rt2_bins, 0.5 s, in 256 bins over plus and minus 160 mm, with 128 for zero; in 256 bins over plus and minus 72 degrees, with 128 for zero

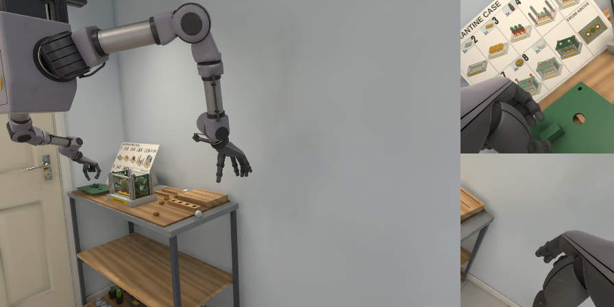R 487 -386 218, 0 0 -100, 100 0 0, 96, tips 15 -12 123, 26 105 124, 5 106 125, -16 106 122, -40 102 103. L 430 647 98, 4 0 -100, -100 4 -4, 28, tips 15 -26 124, 22 -68 126, 5 -69 125, -11 -40 65, -27 -38 59. Base. Camera -293 -1081 453, 74 65 -14, 66 -75 -4

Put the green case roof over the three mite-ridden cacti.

0 128 128 128 128 128 128 0 128 128 128 128 128 128 128 128 128 128 128 128 128 128 128 139 127 97 128 128 128 181 128 128 128 128 128 128 128 128 128 128 128 128 128 128 128 128 128 128
